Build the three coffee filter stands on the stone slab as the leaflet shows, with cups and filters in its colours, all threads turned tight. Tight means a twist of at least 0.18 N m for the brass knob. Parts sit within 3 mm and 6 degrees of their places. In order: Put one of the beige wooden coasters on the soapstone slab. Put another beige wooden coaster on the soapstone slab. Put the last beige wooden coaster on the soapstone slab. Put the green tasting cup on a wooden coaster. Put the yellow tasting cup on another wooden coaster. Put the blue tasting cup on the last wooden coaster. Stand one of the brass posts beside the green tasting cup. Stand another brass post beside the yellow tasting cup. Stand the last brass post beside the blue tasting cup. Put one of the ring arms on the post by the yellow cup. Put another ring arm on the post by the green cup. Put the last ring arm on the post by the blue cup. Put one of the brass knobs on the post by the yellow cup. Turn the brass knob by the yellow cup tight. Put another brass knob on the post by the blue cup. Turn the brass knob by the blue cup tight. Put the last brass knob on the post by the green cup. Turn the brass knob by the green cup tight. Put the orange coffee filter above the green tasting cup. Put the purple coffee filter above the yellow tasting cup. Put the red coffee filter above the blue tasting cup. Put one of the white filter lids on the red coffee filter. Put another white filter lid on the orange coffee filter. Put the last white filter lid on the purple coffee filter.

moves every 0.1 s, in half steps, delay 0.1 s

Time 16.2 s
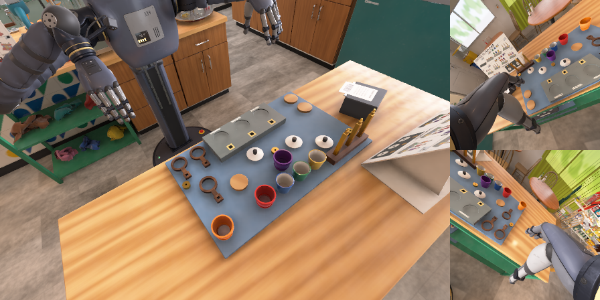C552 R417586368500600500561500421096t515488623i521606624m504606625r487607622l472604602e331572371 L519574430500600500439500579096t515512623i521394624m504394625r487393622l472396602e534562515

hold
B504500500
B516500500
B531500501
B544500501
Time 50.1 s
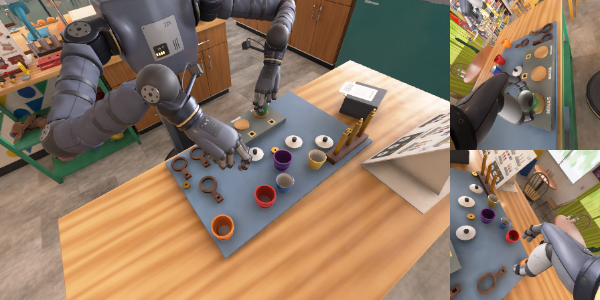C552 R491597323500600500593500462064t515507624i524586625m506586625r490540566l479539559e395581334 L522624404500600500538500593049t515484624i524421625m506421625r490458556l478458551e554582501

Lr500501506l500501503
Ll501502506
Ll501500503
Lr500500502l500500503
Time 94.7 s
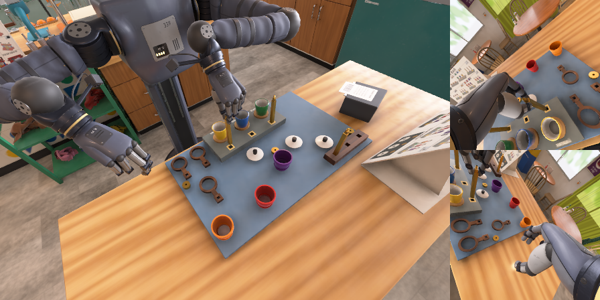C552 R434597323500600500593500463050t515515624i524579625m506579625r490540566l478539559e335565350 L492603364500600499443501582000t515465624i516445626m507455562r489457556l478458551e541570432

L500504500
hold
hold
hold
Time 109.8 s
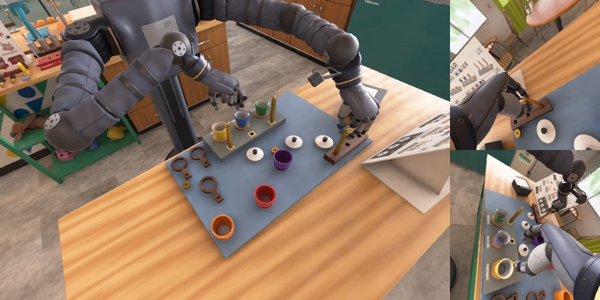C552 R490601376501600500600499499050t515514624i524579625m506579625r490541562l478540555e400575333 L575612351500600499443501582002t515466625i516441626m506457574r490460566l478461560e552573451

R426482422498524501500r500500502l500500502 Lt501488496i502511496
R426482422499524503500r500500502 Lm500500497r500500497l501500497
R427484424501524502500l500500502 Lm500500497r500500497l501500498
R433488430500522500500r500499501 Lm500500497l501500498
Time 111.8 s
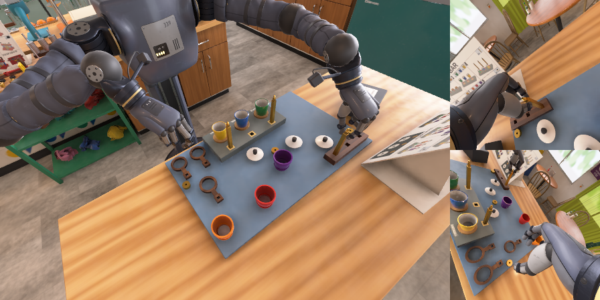C552 R458597341500600500593500462055t514508625i522588627m506567620r490540566l479539559e359570337 L575613351500600499443501582001t515464624i516442626m507455563r489457556l478459551e552573451

Ri496509497m501492474
Rt500494499m501499488
Rm501499494
Rm500500496
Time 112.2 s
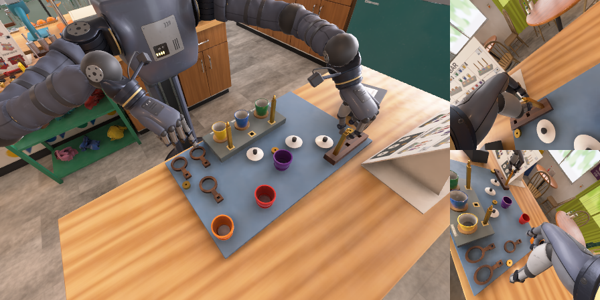C552 R458597341500600500593500463069t515488623i516601625m506544578r490540566l479539559e359570337 L575613351500600499443501582001t515464624i516442626m507455563r489457556l478459551e552573451

hold
hold
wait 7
R498502501500498500500t500503501i499500500 L498496501
R498514501500488500500t500514501i499492500 L498478501t503482494i503518493m500500501r500500501
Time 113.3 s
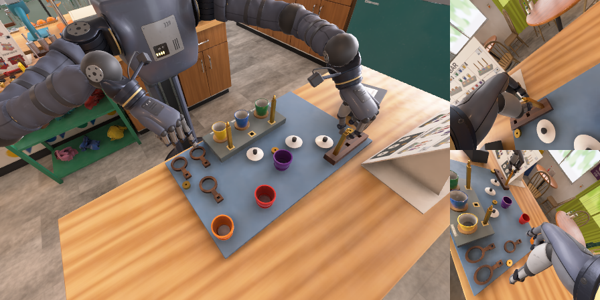C552 R458597341500600500593500463070t515488623i516601625m506544574r490540566l479539559e359570337 L575613351500600499443501582001t515464624i516442626m507455563r489457556l478459551e552573451

R496528500500478500500t500516501i500489500 L498454501t504474489i505526488e503472498
R493540499502468499500t500513500i500490499 L492426502t503473488i504526487
R493546499502460499500t500512500i500490500 L480410509t503473488i504527487m500500499
R493550499499458498500t500514500i500488500 L450428521r500500499
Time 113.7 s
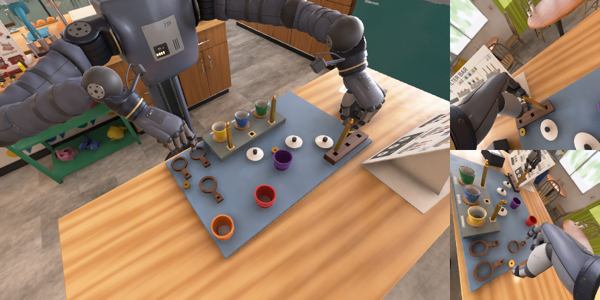C552 R457604341500600500598500481048t515504624i515589625m506544574r490540566l479539559e356572338 L574601351500600499443501582000t516464624i516443625m507455564r490457557l478459551e552568451

R494550501499458498500t500514500i500487500e486512508 L423462534t504473488
R494550501500458500500t500511500i500488500e491510505 L406486541
R495550498500456500500t500502500i500497500 L401496544
R495552498501456497500t500510498i501489498m500500498r500500498l500500499 L400500542
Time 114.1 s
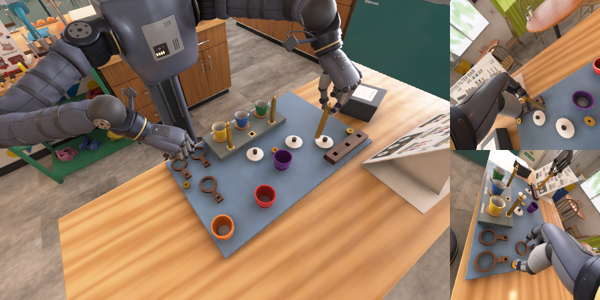C552 R456616341500600500598499518025t515519624i515574625m506544574r490540566l479539559e354576340 L554593360501600499443502582000t515463624i517443625m507455563r490457556l478459551e555565458

R495552498501458497500t500502500i500498500m500500501r500500501l500500501 L400502542e503498510
R495548498500460500500t500501500i500498500m500500501r500500501 L397500542e501492502
R494544501500462500500t501509499i501490499m500500499r500501499l500500499 L398500543
R496538500499468498500t500499500i499500500m500501500r500501500l500499500 L403506543
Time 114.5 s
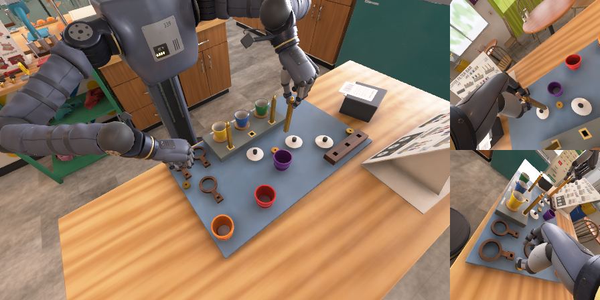C552 R455626341501600501590499543020t515522624i515571625m506543574r490540566l479539560e356580340 L535593367501600499443501582000t515463624i517443625m507455563r490457556l478459551e556565459

R497532499499476498500m500500501 L408510540
R498522501500486500500i499507501m500500501r500500501 L420520533
R498514501500492500500 L434530525
R498508501 L455536518
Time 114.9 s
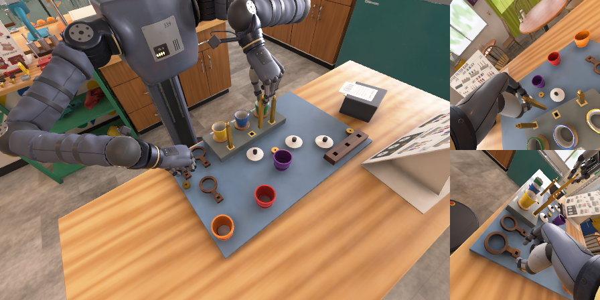C552 R454632341502600501582498557021t515522624i515571625m506544574r490541566l478538560e358583340 L516597375501600499443501582000t515463624i517443625m507455563r490457556l478459551e555566456

R500504500 L474534510
L487526505
L497516502501500502500
L500510500
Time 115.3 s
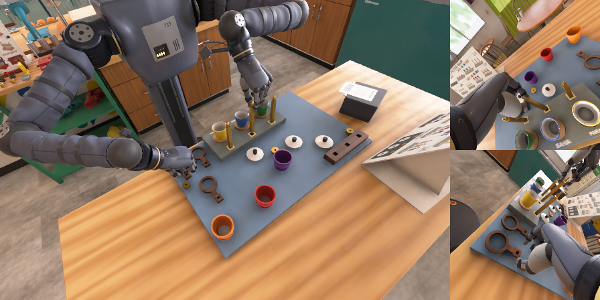C552 R454633341502600501582498558021t515521624i515572625m506544574r490541566l478538560e358584340 L511603377500600499443501582000t515463624i517443625m507455563r490457556l478459551e554570454

hold
hold
hold
hold
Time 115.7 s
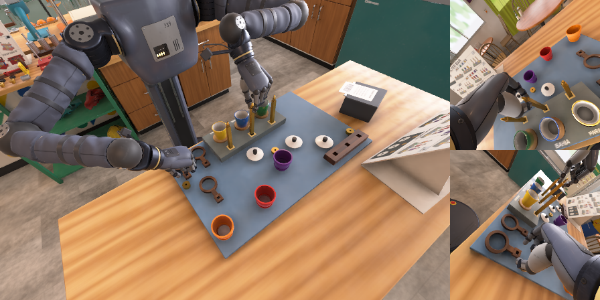C552 R454633341502600501582498558021t515521624i515572625m506544574r490541566l478538560e358584340 L511604377500600500443500582000t515463624i517443625m507455563r490457556l478459551e554571455

hold
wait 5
L499500503500498500500
L501500502500494500500
L501502502500494500500
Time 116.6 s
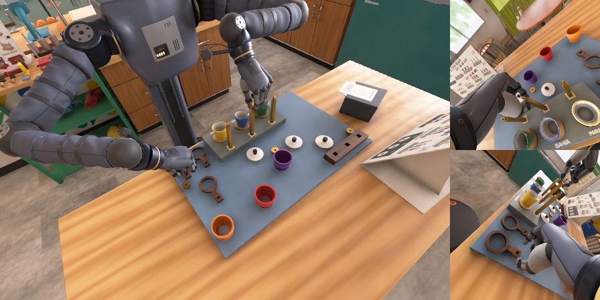C552 R454633341502600501582498557021t515521624i515572625m506544574r490541566l478538560e358584340 L511604377500600500443500582000t515463624i517443625m507455563r490457556l478459551e554571455

L500506500
L498508501
L500506500
L500504500
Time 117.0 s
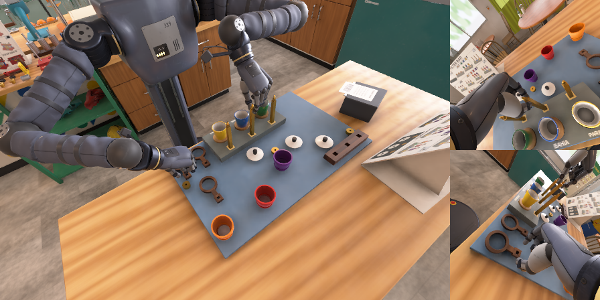C552 R454633341502600501582498557021t515521624i515572625m506544574r490541566l478538560e358584340 L511606377500600500441500580000t515463624i517443625m507455563r490457556l478459551e553572454

L500504500t505473488
L498506501e501496502
L500510500
L501510502
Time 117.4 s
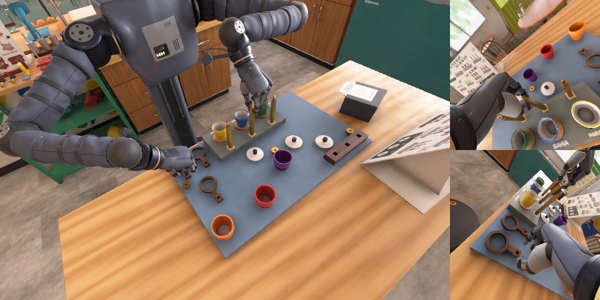C552 R454633341502600501582498557021t515521624i515572625m506544574r490541566l478538560e358584340 L511607377500600500441500580000t516463624i517443625m507455563r490457556l478459551e553572454

L501510502
L500510500
L500510500
L498506501
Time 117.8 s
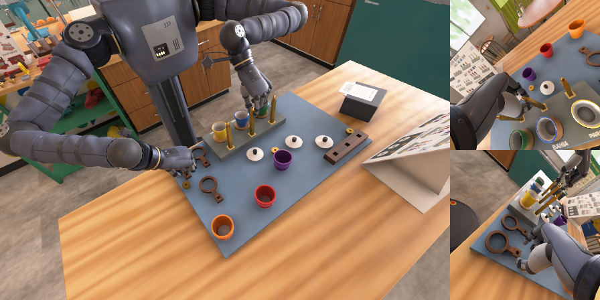C552 R454633341502600501582498557021t515521624i515572625m506544574r490541566l478538560e358584340 L511610377500600500441500580000t516463624i517443625m507455563r490457556l478459551e553573455

hold
hold
hold
R500514500 L500500500t502486495i502515494
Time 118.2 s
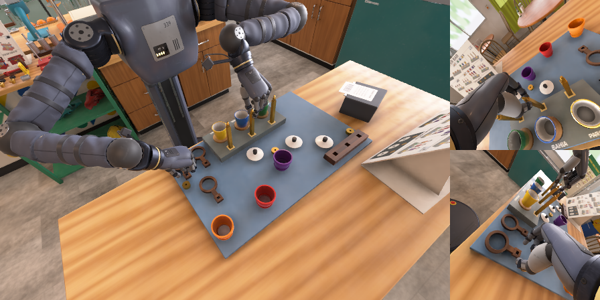C552 R454633341502600501582498557021t515521624i515572625m506544574r490541566l478538560e358583340 L511611377500600500441500580000t516463624i517443625m507455563r490457556l478459551e553574455

R500526500 Lt500499500i500501500
R500528500 Lt500501500i500499500
R500520500498502501500t500503501i500496500 L500494500t500502500i500497500
R498514501t500511500i500488500 L500478500t501503499i500497499
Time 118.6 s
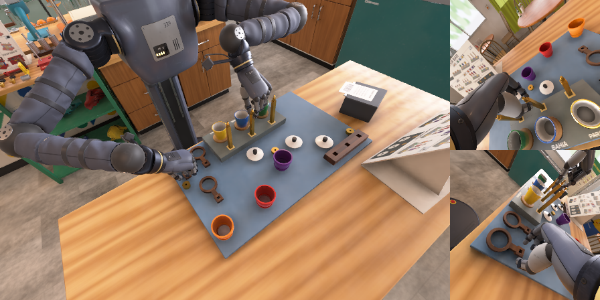C552 R454638341502600501582498557021t515521624i515572626m506544574r490541566l478538560e359585340 L511611377500600500441500580003t516466625i517441626m507455563r490457556l478459551e553574455

R498508501500500500500t500511500 L501456502t500499500i500501500
Rt500503499i500497499l501501500 L503430505t500507500i499493500m500500502r500501502l500501501
R500502500t500508498i501493498m500500498r500500498l501501499 L510414510t499515500i499485500m500503504r500500504l501503503
Rt501513496i502488496m500500497r500500497l501500497 L535428531t499523500i499477500m500500506r500501504l501502505e517462539
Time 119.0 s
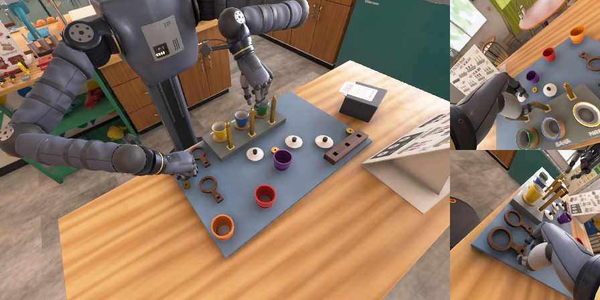C552 R454639341502600501582498557010t515528624i515563625m506544574r490541566l479539560e359586340 L512599378500600499441500580008t516469624i516437626m507455564r490458557l478459551e554569454

Rt501515496i502486496m500500497l501500497 L562456553502498499500t499519500i499481500m500500506r500502506e527474577
Rm500500497r500500497e501494497 L577480567m500500506r500502505e523490602
Rm500500497r500500497l501500497 L583494570t500505500m500500505r500500503l500499503e520502613
Rm500500497 L583500570m500500504r500500502e511504618
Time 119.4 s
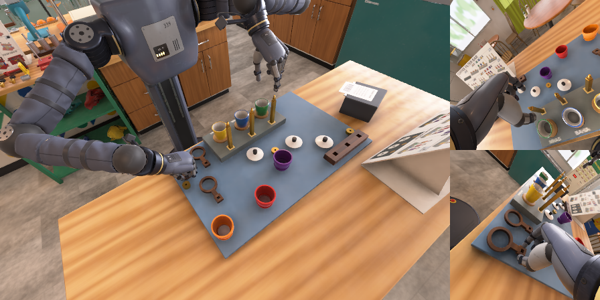C552 R454639341501600501582498557008t515530624i515561625m506544570r490541563l479539556e359585340 L525590390500600500440500580040t515490624i515415626m507457571r490459563l478461556e558564468

Ri502488496m500500497r500500497l500500498 L580500570500498500500r500500502l500500502e502500618
Rm500500497r500500497l500500498 L580500570e492494617
L580500570l501500501
Rm500500497r500501497l500501498 L580502570l501500501
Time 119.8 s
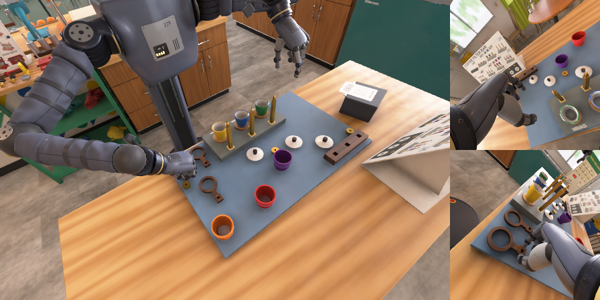C552 R454639341502600501582498557008t515530624i515562625m506544567r490540559l479539553e359585340 L543590405500600500439500579042t515492624i515415626m507456574r490459565l478461558e558564494

L578504569
L572508563
Rt502514496m500501498r499501499l500501499 L562512553500498500500
L544518537
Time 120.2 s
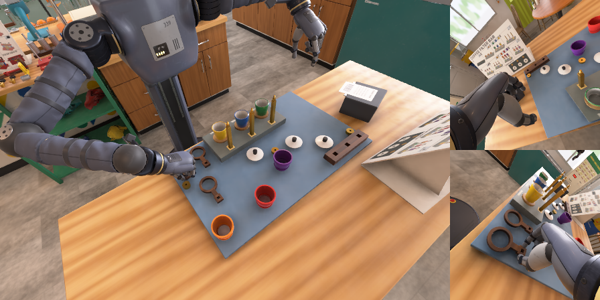C552 R454639341502600501582498557008t515530624i516562625m506544564r491541557l479540552e359585340 L559592420500600500439500579042t515492624i515415626m507456574r490459566l479461559e552562516

L530522525
Rr500502499l500501500 L514520513
L506514506
L501508502
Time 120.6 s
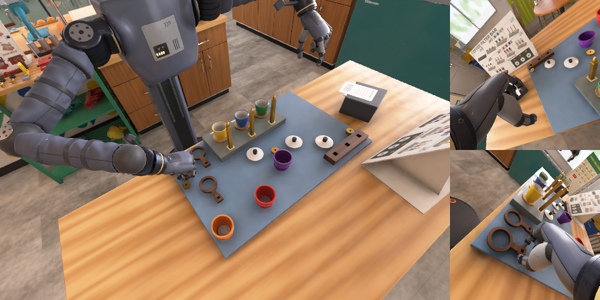C552 R454639341502600501582498557009t515530624i515562625m506545563r490543556l478541551e359585340 L564596424500600500439500579042t515492624i515415626m507456574r490459566l479461559e548561524

L500504500
hold
hold
hold
R500478500
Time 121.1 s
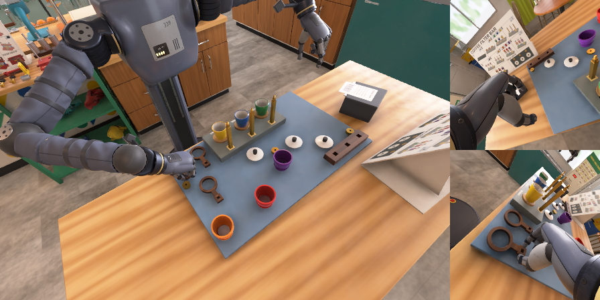C552 R454639341502600501582498557009t515530624i515562625m506545563r490543556l478542551e359585340 L564597425500600500439500579042t515492624i515415626m507456574r490459566l479461559e548562524

R500454500
R501426502
R502404503
R504394503
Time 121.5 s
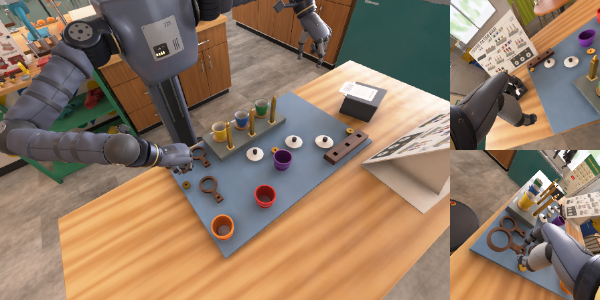C552 R454627341502600501582498557009t515530624i515562625m506545563r490543556l478542551e358582340 L564597424500600500439500579042t515492624i515415626m507456574r490459566l479461559e548562524

R509394504498500501500
R524402514497500502500
R540416526495500503500e547468478
R562446541491500505500
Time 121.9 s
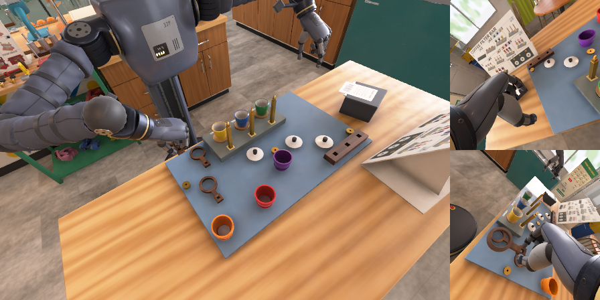C552 R458605343501600499582500557009t515530624i515562625m506545563r490543556l478542551e362575337 L564597424500600500439500579042t515492624i515415626m507456574r490459566l479461559e548562524

R583472554485500506500
R592486561485500506500
R591488559484500504500
R583490554484500504500
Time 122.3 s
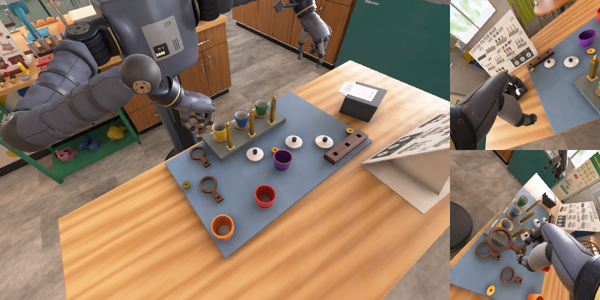C552 R475599355497599489582509556009t515530624i515562625m506545563r490543556l478542551e381571332 L565597425500600500439500579042t515492624i515415626m507456574r490459566l479461559e548562524

R573494549486500503500e593478503
R555502538490500503500e567484506
R539508524494500501500e545494507
R521510513e523498503
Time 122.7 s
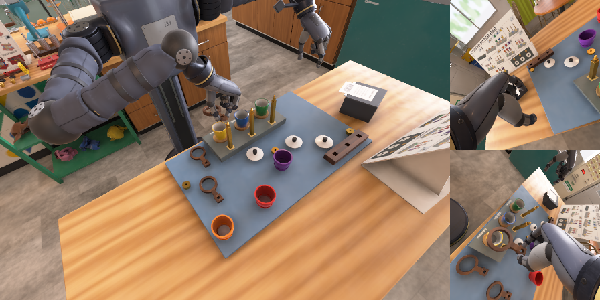C552 R490598364493598479582517555009t515530624i515562625m506545563r490543556l478542551e401567333 L565597425500600500439500579042t515492624i515415626m507456574r490459566l479461559e548561524

R508510507e510502501
R503506501e503504501
Re500504500
hold
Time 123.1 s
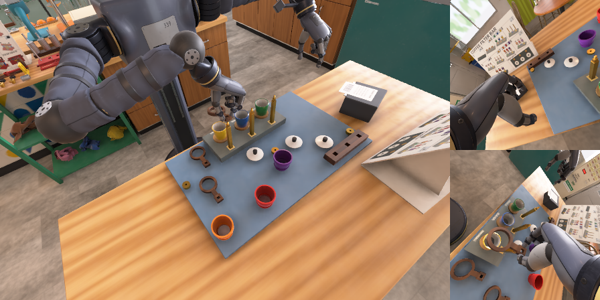C552 R492600365494598479582517555009t515530624i515562625m506545563r490543556l478542551e405567333 L565596424500600500439500579042t515492624i515415626m507456574r490459566l479461559e548562524

hold
hold
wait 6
R500500500497500499500
R502500499496496497500
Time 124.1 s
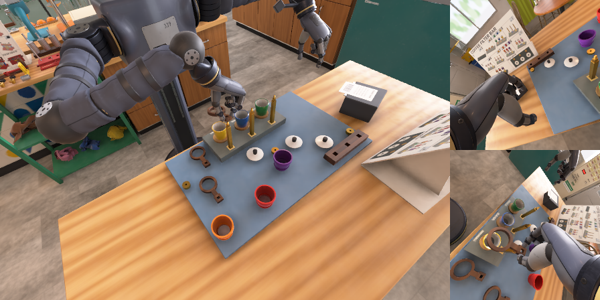C552 R492600365494598479582517555009t515530624i515562625m506545563r490543556l478542551e405568333 L564597425500600500439500579042t515492624i515415626m507456574r490459566l479461559e548562524

R502502499
R500506500
R499510498
R500510500
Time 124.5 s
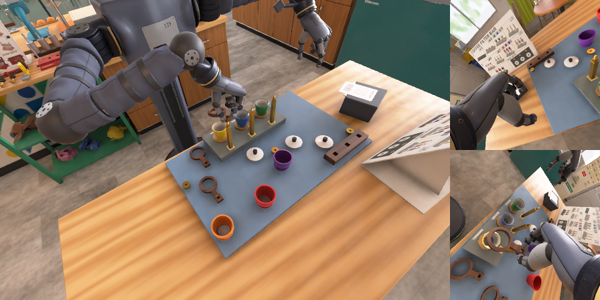C552 R492601365495597477581517556009t515530624i515562625m506545563r490543556l478542551e405568333 L565597425500600500439500579042t515492624i515415626m507456574r490459566l479461559e548562524

R498510501
R499508503 L500500500
R501508502
R502508503
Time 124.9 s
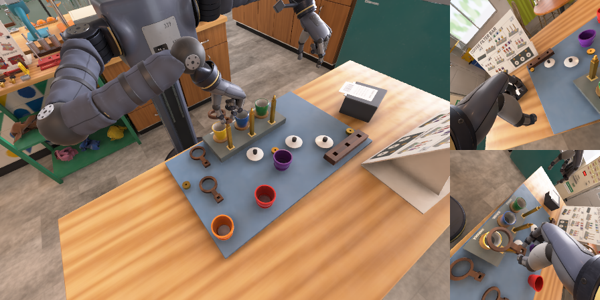C552 R492603365495597477581517556009t515530624i515562625m506545563r490543556l478542551e404569333 L565597425500600500439500579042t515492624i515415626m507456574r490459566l479461559e548562524

R500508504
R499508503
R500508500502500499500
R498508497512500498500
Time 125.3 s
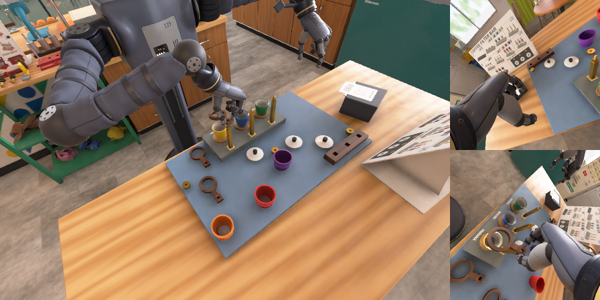C552 R492605366495597477581517556009t515530624i515562625m506545563r490543556l478542551e404570333 L565597425500600500439500579042t515492624i515415626m507456574r490459566l479461559e548562524

R498508492523500496500
R498510488529500495500
R497508486531500494500
R499506489524500494500
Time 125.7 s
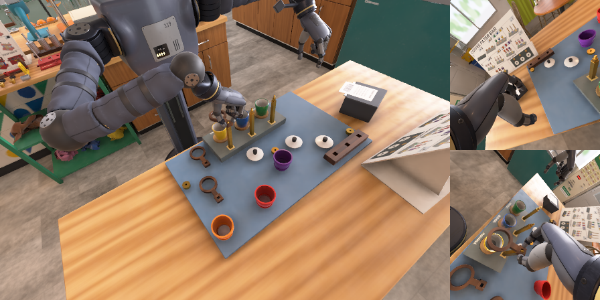C552 R492607364498600495581505558009t515530624i515562625m506545563r490543556l478542551e399577333 L565597424500600500439500579042t515492624i515415626m507456574r490459566l479461559e548562524

R500506496512500498500
R500502500504500500500
hold
hold
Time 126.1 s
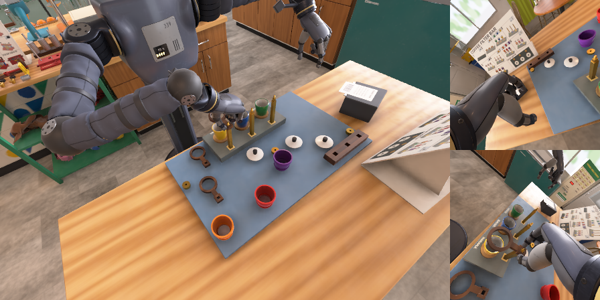C552 R492608364500600503581498558009t515530624i515562625m506545563r490543556l478542551e398579334 L564597424500600500439500579042t515492624i515415626m507456574r490459566l479461559e548562524

hold
Rt501508498i501493498
Rt500501500i500499500
Rt500499500i500501500
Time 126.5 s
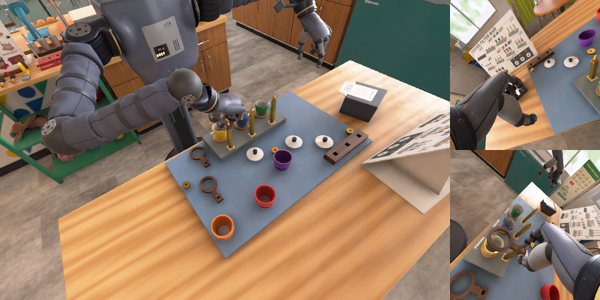C552 R492608364500600503581498558009t515530624i515562625m506545563r490543556l478542551e398579334 L564597424500600500439500579042t515492624i515415626m507456574r490459566l479461559e548562524

Rt500497500i500502500
Rt500496500i500503500
Rt500493500i500508500m500500502r500499502l500499501
Rt500495500m500498504r500498503l501498503
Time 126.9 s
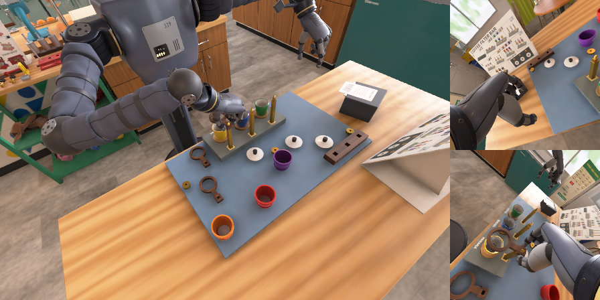C552 R492608364500600503581498558014t515526624i515565625m506545563r490543556l478542551e398579334 L565597424500600500439500579042t515492624i515415626m507456574r490459566l479461559e548562524

Rm500498507r500498507l501498505
Rm500499508r500500504l500500504
Rm500500506r500499503l500499503
Rm500501504r500500502l500500502
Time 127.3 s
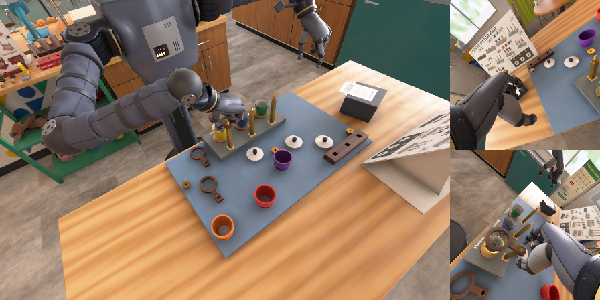C552 R492608364500600503581498558020t515522624i515572625m506543571r490542562l478540556e398579334 L565597425500600500439500579042t515492624i515415626m507456574r490459566l479461559e548562524

hold
R500490500r500500502l500500502
R500470500m500500501r500500502
R498446492
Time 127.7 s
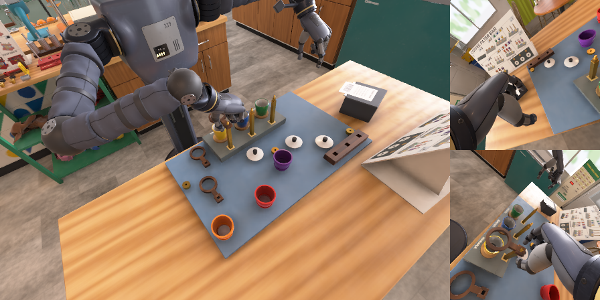C552 R492607364500600503581498558021t515522624i515572625m506544573r490541564l478540558e398578334 L565597424500600500439500579042t515492624i515415626m507456574r490459566l479461559e548562524

R494428476r500499501l501500501
R486434451r500499501e490464494
R478466420e476474495
R473492398499500498500
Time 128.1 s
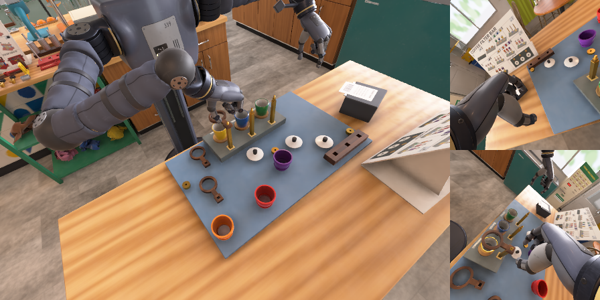C552 R491594358500600503581498558021t515522624i515572625m507544574r490540565l479539559e398572333 L565597425500600500439500579042t515492624i515415626m507456574r490459566l479461559e548562524

R471500390497502499500
R472500392
R475500395497500499500
R478518407497500499500
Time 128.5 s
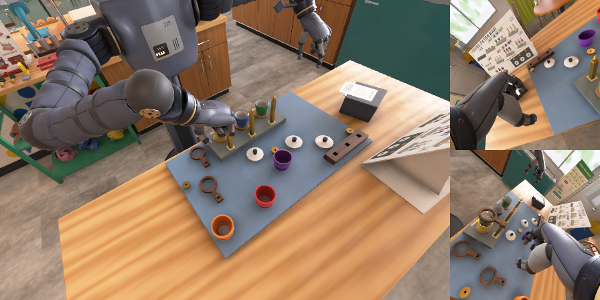C552 R485593335501600502582498558021t515522624i515572625m507544574r490540566l479539559e394570332 L564597424500600500439500579042t515492624i515415626m507456574r490459566l479461559e548562524

R483558436
R489592465
R495606482e488540507
R498604492
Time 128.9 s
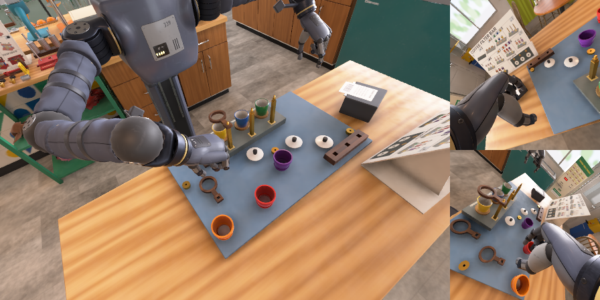C552 R481604320501600502582498558021t515522624i515572625m507544574r490540566l479539559e393575333 L564597424500600500439500579042t515492624i515415626m507456574r490459566l479461559e548562524

R501598497
R502586499
R499566498
R498546501
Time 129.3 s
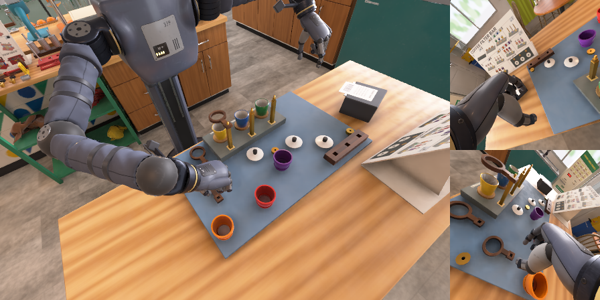C552 R481625319501600501582498558021t515522624i515572625m507544574r490540566l479539559e392583334 L565597425500600500439500579042t515492624i515415626m507456574r490459566l479461559e548561524

R500530500
R500516500
R500508500
hold
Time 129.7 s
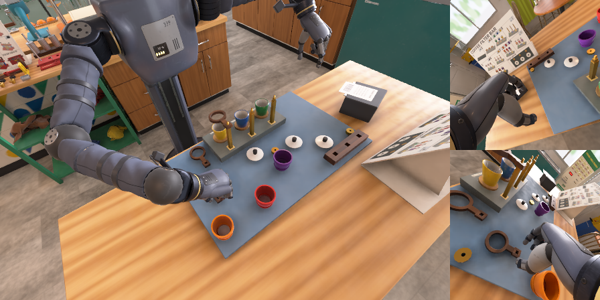C552 R481633319501600501582498558021t515522624i515572625m507544574r490540566l479539559e392587336 L565597425500600500439500579042t515492624i515415626m507456574r490459566l479461559e548561524

hold
hold
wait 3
R500512500499502498500
R498526501
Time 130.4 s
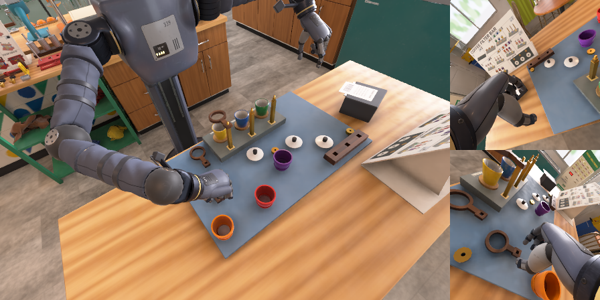C552 R481633319501600501582498558021t515522624i515572625m507544574r490540566l479539559e392587336 L565597424500600500439500579042t515492624i515415626m507456574r490459566l479461559e548561524

R498528501
R501522502t500503500i500496500
R501514502t500511500i500488500
R500508500t500511500
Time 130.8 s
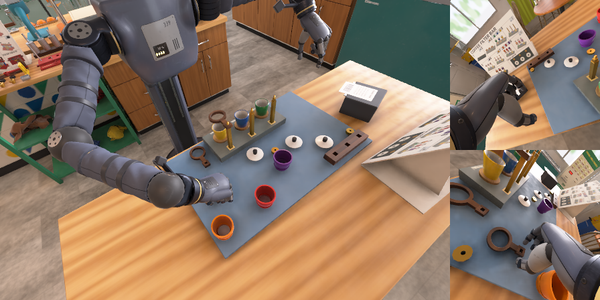C552 R481638319502600501582498557020t515522624i515571625m507544574r490540566l479539559e392589336 L564597424500600500439500579042t515492624i515415626m507456574r490459566l479461559e548561524

Rt500502500i500498499
Rt500507498i500495498m500500499r500500499l500500499
Rt501512497i502490497m500500497r500500497l500500497
Rt501516496i502486496
